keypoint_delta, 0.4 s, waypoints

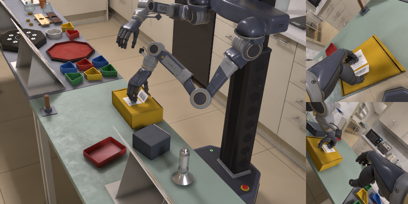R -100 883 1952, -18 94 -29, -50 -34 -79, 66, tips 15 7 124, 21 87 125, 4 87 126, -12 88 122, -28 90 109. L -39 1023 1709, 15 99 4, 86 -15 49, 54, tips 15 -12 124, 21 -82 125, 4 -82 125, -12 -83 122, -28 -85 109. Base. Camera 1118, 1 53 85, 100 -2 0

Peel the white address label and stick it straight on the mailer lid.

R500501499498498497502501504t500500500i500500500m500500500r500500500l500500500 L502503501530493516481506488t500514500i500485501m500486500r500486500l500488497 B499500500
